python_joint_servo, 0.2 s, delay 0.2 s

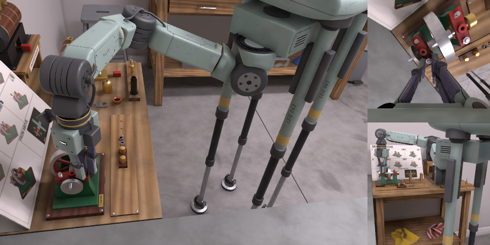R joints 48 108 -84 86 -72 97 104, 776 -26 116, 0 0 -100, -90 -43 0, 13. Torso joints 590. Base. Camera 955 425 666, -56 -51 -65, -73 68 9
arm.servo_j([0.835, 1.893, -1.463, 1.495, -1.258, 1.695, 1.818])
arm.gripper.move(0.013)
torso.move(0.590)
base.move(0.000, 0.000, 0.000)

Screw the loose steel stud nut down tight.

arm.servo_j([0.833, 1.887, -1.459, 1.492, -1.263, 1.705, 1.711])
arm.gripper.move(0.028)
